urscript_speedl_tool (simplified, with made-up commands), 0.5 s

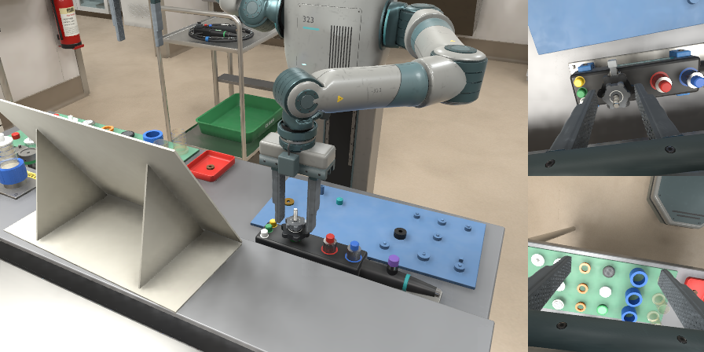R -364 389 1414, 0 100 0, 89 0 -45, 128. L 54 562 764, 0 100 0, 88 0 -47, 54. Base. Camera 1520, -1 52 86, 100 1 0

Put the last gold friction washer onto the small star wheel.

right: speedl(in_tool([0.000, 0.000, 0.000, 0.00, 0.00, 0.00]), a=5)
right: rq_move(0)
left: speedl(in_tool([0.055, -0.031, -0.111, 0.00, 0.00, 0.00]), a=5)
left: rq_move(147)
set_base([0.000, 0.000, 0.000])
